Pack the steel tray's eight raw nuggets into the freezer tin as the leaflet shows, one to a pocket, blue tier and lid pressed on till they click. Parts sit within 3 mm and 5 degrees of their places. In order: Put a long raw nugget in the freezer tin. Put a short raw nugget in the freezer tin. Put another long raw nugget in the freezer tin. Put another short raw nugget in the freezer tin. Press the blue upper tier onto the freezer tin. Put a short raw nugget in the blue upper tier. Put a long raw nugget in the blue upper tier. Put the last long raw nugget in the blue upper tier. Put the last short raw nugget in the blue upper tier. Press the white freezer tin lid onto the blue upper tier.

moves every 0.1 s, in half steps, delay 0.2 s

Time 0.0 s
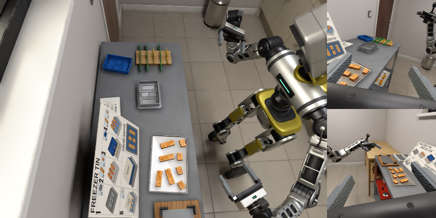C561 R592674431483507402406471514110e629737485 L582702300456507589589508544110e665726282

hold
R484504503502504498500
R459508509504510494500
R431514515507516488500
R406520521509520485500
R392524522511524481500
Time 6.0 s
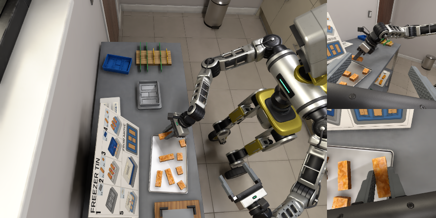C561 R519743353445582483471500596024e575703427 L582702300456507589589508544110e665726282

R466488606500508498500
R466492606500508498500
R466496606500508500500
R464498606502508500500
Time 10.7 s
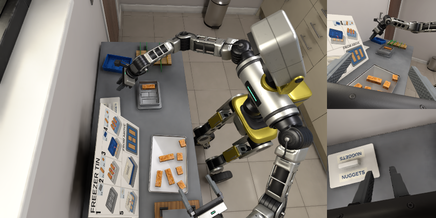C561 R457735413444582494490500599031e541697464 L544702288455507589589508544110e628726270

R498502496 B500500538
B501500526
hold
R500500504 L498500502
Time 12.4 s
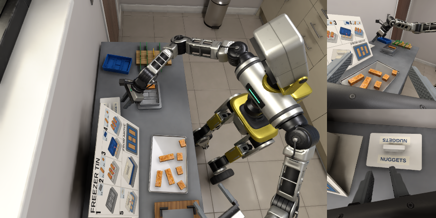C561 R468736386449582475455499589031e536698459 L555702278446507584584508554110e640726270

R567508459502464498500
R567508459500464498507
R567508461500464498500
R567508461500464500500
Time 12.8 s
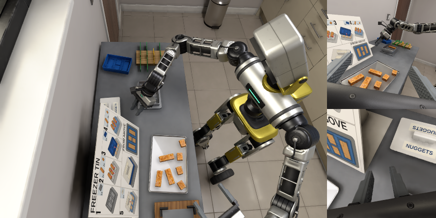C561 R485738375459583462430499572031e537700462 L555702278446507584584508554110e640726270

R569508459500464500500
R569506459502464498500
R569508459502462498500
R569508461500462500500
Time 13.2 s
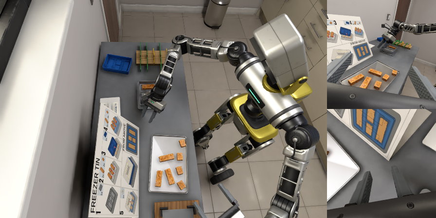C561 R500740367471583453414499550038e537701461 L555702278446507584584508554110e640726270

R569508463500464498500
R569506461500464498500
R567508461502464500500e490502475
R569508463502464500500
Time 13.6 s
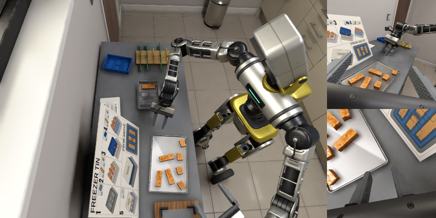C561 R515741358486584447403499524038e536703457 L555702278446507584584508554110e640726270

R569506463500464498500
R569508463500464498500
R569508465502466500500
R565506467502466500500
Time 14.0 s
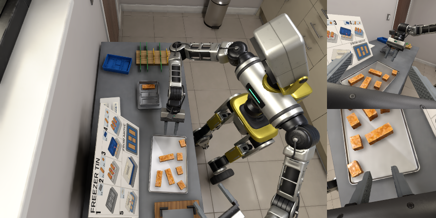C561 R528743351499584446400499500038e535704452 L555702278446507584584508554110e640726270

R552504474500472498500
R536504481500482498500
R519502489500490500500
hold
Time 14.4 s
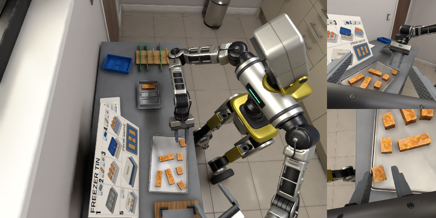C561 R543744343513585449403500474038e533707442 L555702278446507584584508554110e640726270

hold
hold
R498524502
R498546504
